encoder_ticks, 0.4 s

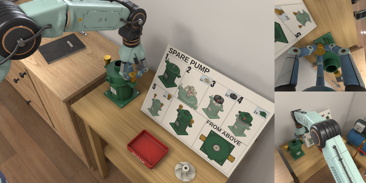R joints -7 42 62 -1 68 -126, 612 74 956, -1 0 -100, -68 73 1, 23, tips 0 -20 146, 17 10 146, -17 10 145. Torso joints 257. Camera 274 -511 1625, 34 56 -75, 84 -54 -2
1971,2531,2748,2036,2820,615,23,0,-20,146,17,10,146,-17,10,145,257

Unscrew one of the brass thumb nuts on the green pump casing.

1970,2529,2748,2036,2820,434,28,0,-23,146,20,11,146,-20,11,146,257
